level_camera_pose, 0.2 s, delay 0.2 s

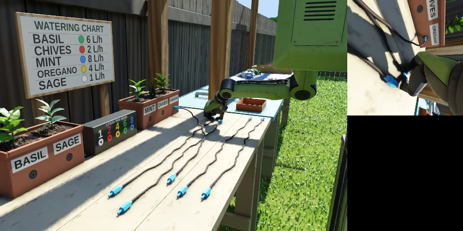R 208 369 1279, 37 80 47, -86 9 51, 1, tips 19 35 106, 18 60 106, 6 44 68, -10 40 61. Base. Camera 370, 0 26 96, 100 0 0
R552592570537580547414509551001t500500500i500500500m500500500r500500500 B500500500

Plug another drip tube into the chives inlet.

R549583569545571554412524541000t501516490i503484492m500500495r500501496
